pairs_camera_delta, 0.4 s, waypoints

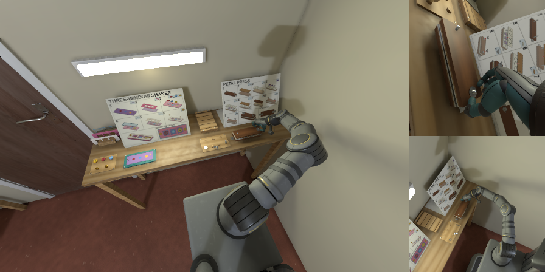R 356 -48 903, 17 51 84, -71 -54 46, 18, tips 14 18 91, 14 60 92, 5 37 60. Base. Camera 1543, 0 -62 -79

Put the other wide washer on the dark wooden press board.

position x=-3 y=-5 z=-8 rotation rx=+0.0 ry=-0.3 rz=-0.4 grip=+1 thumb thumb_x=+0 thumb_y=-1 thumb_z=+0 index index_x=+0 index_y=+1 index_z=+0 middle middle_x=+0 middle_y=+0 middle_z=+3 | base forward=+0 left=+0 turn_left=+0.0
